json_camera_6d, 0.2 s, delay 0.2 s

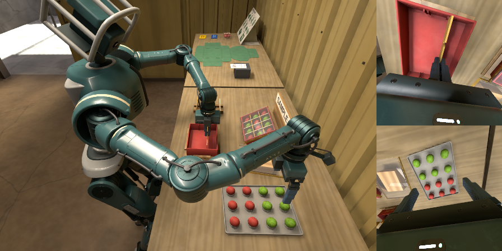R 287 175 660, 3 78 62, -10 62 -78, 110. L 92 37 1038, 4 79 62, 100 2 -10, 2. Base. Camera 746, -4 -78 -62
{"right": {"position": [0.287, 0.175, 0.660], "rotation": [0.995, 0.038, -0.094, -0.098, 0.619, -0.780], "gripper": 0.110}, "left": {"position": [0.092, 0.037, 1.038], "rotation": [0.091, -0.617, 0.782, 0.995, 0.024, -0.096], "gripper": 0.002}, "base": [0.000, 0.000, 0.000]}

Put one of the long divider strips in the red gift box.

{"right": {"position": [0.287, 0.175, 0.660], "rotation": [0.995, 0.038, -0.094, -0.098, 0.619, -0.780], "gripper": 0.110}, "left": {"position": [0.092, 0.045, 1.044], "rotation": [0.091, -0.616, 0.782, 0.995, 0.025, -0.096], "gripper": 0.000}, "base": [0.000, 0.000, 0.000]}
